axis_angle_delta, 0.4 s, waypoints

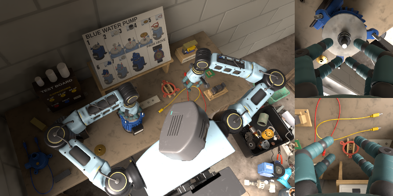R 343 -292 1022, 0 0 -100, 0 100 0, 35, tips 19 -25 131, 19 26 131, -19 25 131, -19 -25 131. L 360 52 988, 0 0 -100, -70 -71 0, 34, tips 18 24 130, 19 -26 131, -19 -10 126, -19 10 126. Base. Camera -33 219 2009, 38 -25 -89, -48 -87 4

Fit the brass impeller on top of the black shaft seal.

right position: -0.1 0.0 0.0; gripper: 3.5; thumb: 0.0 -0.1 0.0; index: 0.0 0.0 0.0; middle: 0.0 0.0 0.0; ring: 0.0 0.0 0.0
left position: -0.1 0.0 2.4; rotation: 0.85 0.53 -0.01 0.2; gripper: 3.3; thumb: 0.0 0.0 0.1; index: 0.0 0.1 -0.1; middle: 0.0 -1.4 0.5; ring: 0.0 1.4 0.5
